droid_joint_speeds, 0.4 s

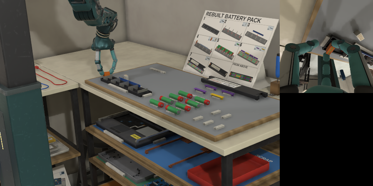R joints -42 38 44 27 -67 127, 419 353 54, -11 -19 -98, 0 -98 19, 35, tips 0 -30 152, 21 12 155, -21 12 155. Torso joints 822. Base. Camera -549 -1343 594, 53 79 -32, 81 -58 -6

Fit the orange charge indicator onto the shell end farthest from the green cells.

[0.02, 0.00, -0.04, 0.05, 0.05, -0.05, 0.78, 0.000, 0.000, 0.000, 0.000, 0.000, 0.000, 0.000, 0.000, 0.000, 0.000, 0.000, 0.000, 0.000]
